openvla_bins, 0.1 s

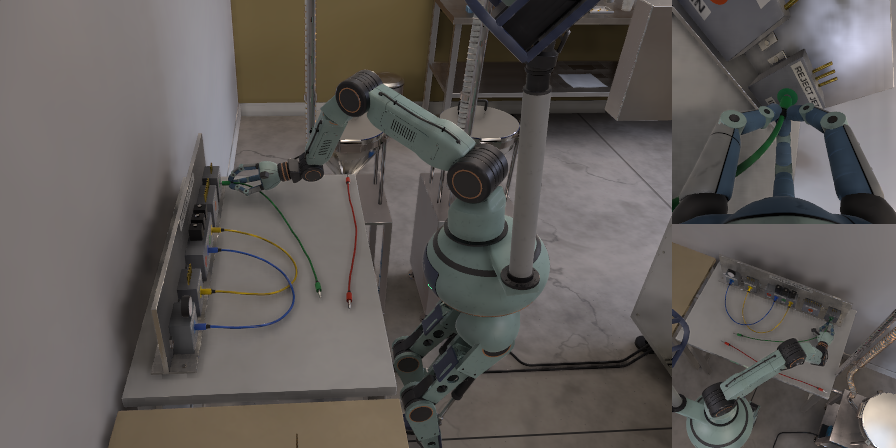R -322 -131 1863, -98 20 5, -16 -89 43, 3, tips 0 -12 146, 9 7 145, -6 2 144. Base. Camera 1856, 2 -82 -57

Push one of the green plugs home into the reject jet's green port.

126 127 128 128 128 128 60 128 128 128 128 128 128 128 128 128 128 128 128
